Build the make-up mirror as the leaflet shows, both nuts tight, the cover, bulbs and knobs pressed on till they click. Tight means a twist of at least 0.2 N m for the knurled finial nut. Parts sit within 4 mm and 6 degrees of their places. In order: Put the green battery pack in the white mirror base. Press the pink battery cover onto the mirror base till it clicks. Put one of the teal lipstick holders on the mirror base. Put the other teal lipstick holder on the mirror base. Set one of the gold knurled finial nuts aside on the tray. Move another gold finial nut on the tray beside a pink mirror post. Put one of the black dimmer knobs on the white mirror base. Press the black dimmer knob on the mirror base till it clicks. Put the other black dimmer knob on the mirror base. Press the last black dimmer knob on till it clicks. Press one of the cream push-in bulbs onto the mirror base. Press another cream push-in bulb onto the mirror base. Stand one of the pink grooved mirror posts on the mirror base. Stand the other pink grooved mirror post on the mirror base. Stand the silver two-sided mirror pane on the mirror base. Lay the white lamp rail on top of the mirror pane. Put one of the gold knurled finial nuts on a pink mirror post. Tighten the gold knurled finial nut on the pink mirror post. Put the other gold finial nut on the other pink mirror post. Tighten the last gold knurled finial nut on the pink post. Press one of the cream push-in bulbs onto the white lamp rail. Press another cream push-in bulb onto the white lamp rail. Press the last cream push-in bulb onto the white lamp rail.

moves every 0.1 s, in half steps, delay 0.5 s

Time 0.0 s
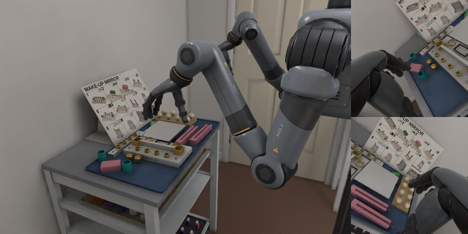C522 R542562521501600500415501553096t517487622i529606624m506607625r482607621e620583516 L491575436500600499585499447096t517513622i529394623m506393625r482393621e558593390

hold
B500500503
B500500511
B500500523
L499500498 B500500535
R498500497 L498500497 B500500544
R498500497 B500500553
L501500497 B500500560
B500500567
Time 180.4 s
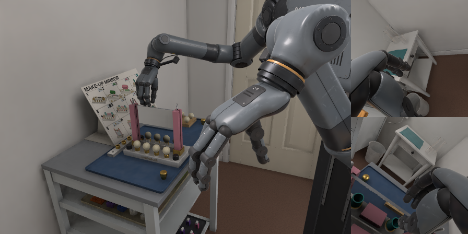C522 R470582494499600498454498411027t517525623i526569624m506568624r487540564e567546526 L519557339501600500596499527096t517513622i529394623m506393625r482393621e598576358

R441540549502532499500
R459582533503520501500
R480604517503510501500
R493608504
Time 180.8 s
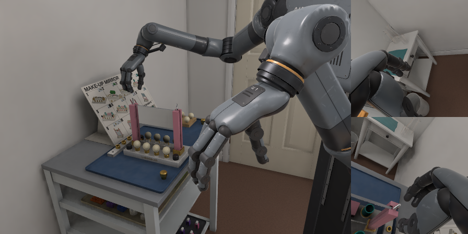C522 R454571508500600499431499428032t517523623i526571624m506571624r487540566e557540526 L519557340501600500596499527096t517513622i529394623m506393625r482393621e598576358

R502610499
R503612498
R502612499
R499604498
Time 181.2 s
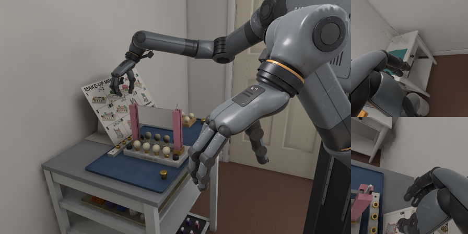C522 R442582517502600500417501444032t517523623i526571624m506571624r487540566e548540522 L519557340501600500596499527096t517513622i529394623m506393625r482393621e598576358

R501590497
R502574499
R502552499
R502534499
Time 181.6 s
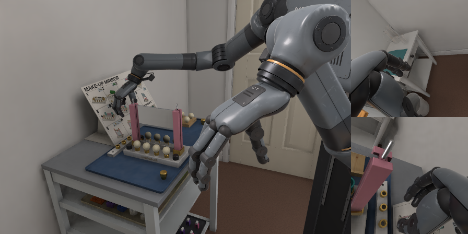C522 R442609518501600500417501444032t517523623i526571624m506571624r487540566e545547515 L519557339501600500596499527096t517513622i529394623m506393625r482393621e598576358

R500516500
R500504500
hold
hold
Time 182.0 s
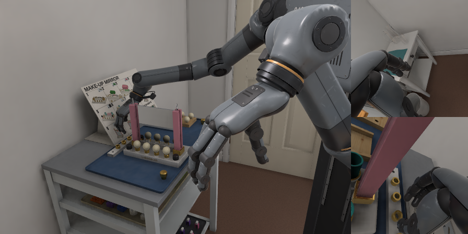C522 R442625517501600500417501444032t517523623i526571624m506571624r487540566e541549509 L519557339501600500596499527096t517513622i529394623m506393625r482393621e598576358

R500512500
R500524500t500502500i500499500m500498500
R500528500t500508500i499493500m500493500
R500524500t500512500i499490500m500489500
R500514500t500511500i499489500m500489500
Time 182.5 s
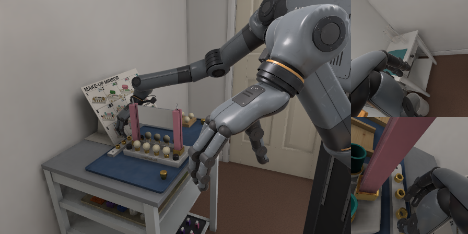C522 R442628517501600500417501444032t517523623i526571624m506571624r487540566e539550507 L519557339501600500596499527096t517513622i529394623m506393625r482393621e598576358

R502508499t500507498i500498499m500497499
Rt502521492i499491496m500493495r500500498
Rt505533484i499485494m500487492r500500497
Rt505534483i499482493m500484492
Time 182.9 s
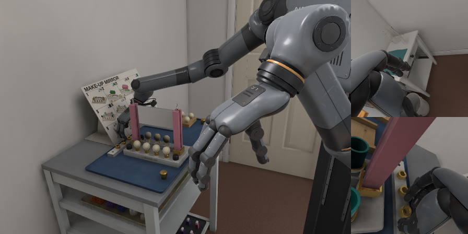C522 R442632517501600500417501444027t517525623i526569624m506568624r487540566e536549504 L519557339501600500596499527096t517513622i529394623m506393625r482393621e598576358

Rt505534483i498481493m500483492r500500497
R502504499t506534483m500482492r500500497
R502494499
R500480500r500500497
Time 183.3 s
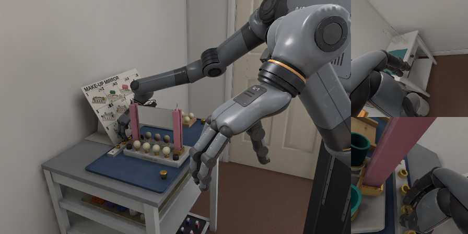C522 R442633517501600501417501444013t517533623i525563624m506561624r487540566e534548503 L519557339501600500596499527096t517513622i529394623m506393625r482393621e598576358

R500470500
R500470500
R502480499i498480492m500482490r500501498
hold
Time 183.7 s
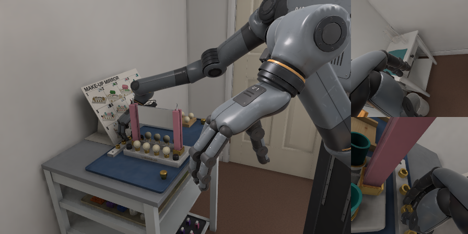C522 R442633517500600500417501444010t516535622i525562624m506561623r487541562e535549503 L519557339501600500596499527096t517513622i529394623m506393625r482393621e598576358

hold
R498500501r500501499
hold
hold
